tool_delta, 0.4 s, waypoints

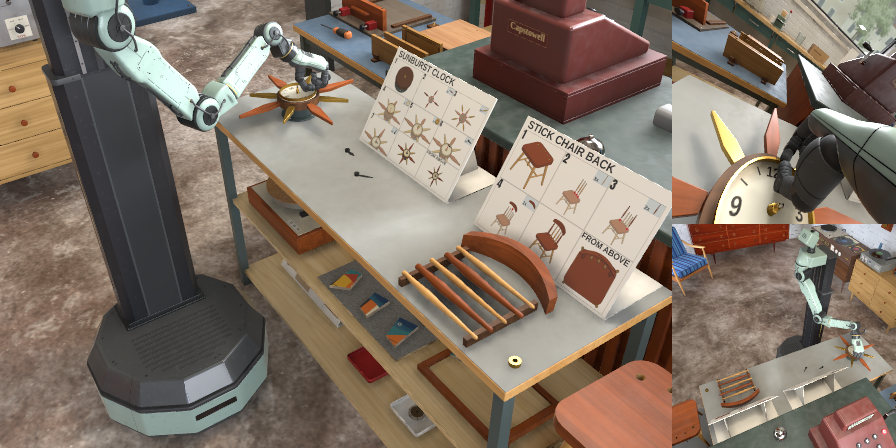R -118 1034 2117, 7 100 3, 96 -7 26, 0, tips 22 47 128, 25 62 131, 8 54 76, -14 51 68. Base. Camera 1105, -3 60 80, 100 5 0

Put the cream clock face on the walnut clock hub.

R500503500500500500500t500499500i500501500m500499500r500500500 B500500500
